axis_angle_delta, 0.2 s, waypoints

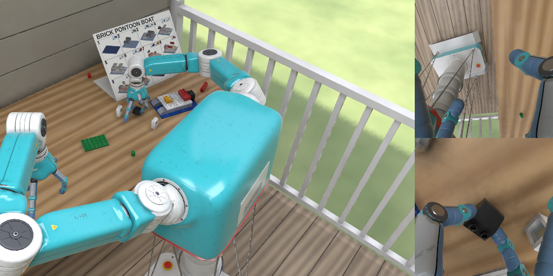R 534 -319 36, 0 0 -100, 100 7 0, 25, tips 0 -20 122, 89 0 115, 0 19 122, -88 0 115. L 331 331 301, 0 0 -100, 87 49 0, 73, tips 0 43 123, 94 0 111, 0 -43 123, -93 0 111. Base. Camera -287 727 1134, 30 -66 -68, -86 -50 10

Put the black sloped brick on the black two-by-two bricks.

right position: -0.9 -0.5 4.0; rotation: 0.00 0.00 -1.00 22.3; gripper: 1.0; thumb: 0.0 2.5 -1.6; index: -0.9 0.0 0.5; middle: 0.0 -3.6 -2.7; ring: 0.3 0.0 0.2
left position: 0.0 0.0 0.0; rotation: 0.68 0.73 -0.02 0.7; gripper: 7.3; thumb: 0.0 -0.1 0.0; index: 0.3 0.0 -0.3; middle: 0.0 0.0 -0.1; ring: -0.2 0.0 -0.2
base: 0.0 0.0 0.0
